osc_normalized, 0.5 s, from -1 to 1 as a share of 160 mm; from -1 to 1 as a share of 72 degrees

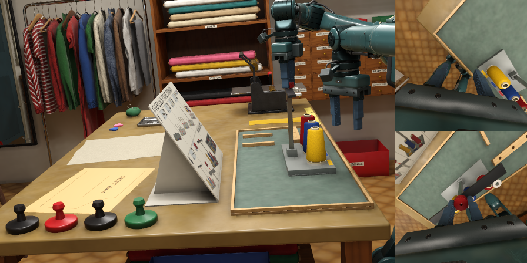R 434 -44 251, 0 -1 -100, -45 -89 0, 31. L 313 189 176, 0 1 -100, 59 -81 -1, 60. Base. Camera 539 1387 476, 12 -96 -24, -99 -10 -10

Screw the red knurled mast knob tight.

[0.006, 0.000, -0.001, -0.005, -0.002, -0.806, 0.53, 0.000, 0.000, 0.000, 0.000, 0.000, 0.000, -0.09, 0.000, 0.000, 0.000]
